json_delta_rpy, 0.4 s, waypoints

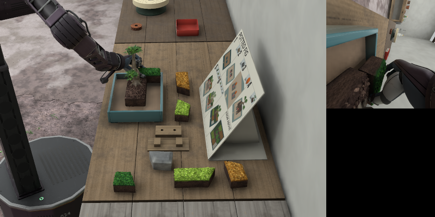R 410 -339 82, 73 -40 -55, 48 88 0, 33, tips 14 8 104, 14 68 106, 6 37 53, -9 36 47, -18 35 42. Base. Camera -213 -1638 957, 39 71 -59, 87 -49 -2

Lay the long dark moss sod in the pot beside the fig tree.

{"arm": {"position": {"x": -0.2, "y": 0.0, "z": 0.7}, "grip": 0.45, "thumb": {"thumb_x": -0.2, "thumb_y": -2.2, "thumb_z": -0.1}, "index": {"index_x": -1.0, "index_y": 3.4, "index_z": -0.1}, "middle": {"middle_x": 0.0, "middle_y": 0.0, "middle_z": 5.0}, "ring": {"ring_x": 0.0, "ring_y": -1.0, "ring_z": 3.0}, "little": {"little_x": 0.0, "little_y": -1.0, "little_z": 3.0}}, "base": {"forward": 0.0, "left": -0.1, "turn_left": 0.0}}
